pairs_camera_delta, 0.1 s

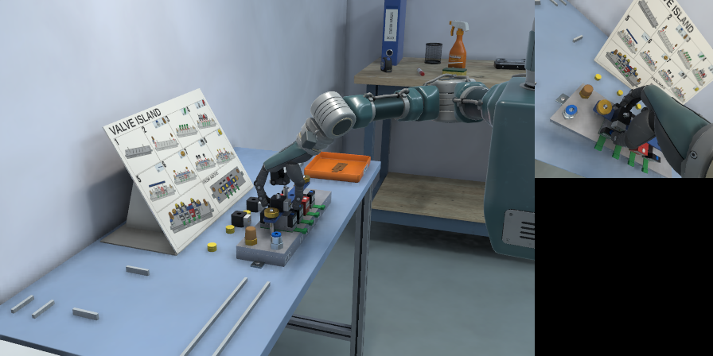R 28 50 1224, 1 94 35, -93 -12 34, 52, tips 15 13 124, 24 80 125, 6 80 125, -10 40 66, -22 39 59. Base. Camera 556, -1 -94 -34

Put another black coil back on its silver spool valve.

position x=+0 y=-13 z=-4 grip=+1 thumb thumb_x=+0 thumb_y=+0 thumb_z=+0 index index_x=+0 index_y=+0 index_z=+0 middle middle_x=+0 middle_y=+0 middle_z=+0 ring ring_x=+0 ring_y=+0 ring_z=+0 little little_x=+1 little_y=+1 little_z=-1 | base forward=+0 left=+0 turn_left=+0.0
